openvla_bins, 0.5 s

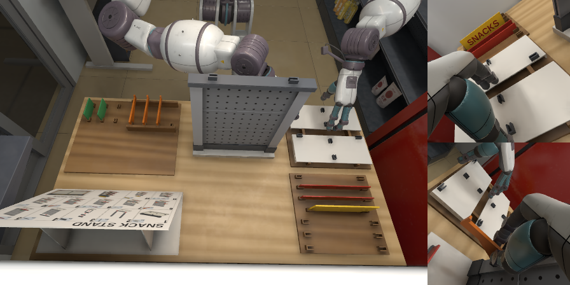R 210 -74 763, 0 73 68, 100 2 -2, 1, tips 22 47 153, 30 68 155, 5 69 154. L 438 -118 881, -4 48 88, 2 -88 48, 119, tips 21 12 152, 30 -128 154, 6 -128 154. Base. Camera 1639, 4 -46 -89

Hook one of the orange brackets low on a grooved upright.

128 131 134 128 128 128 0 128 128 128 128 128 128 128 128 128 128 128 128 128 128 128 255 128 128 128 128 128 128 128 128 128 128 128 128
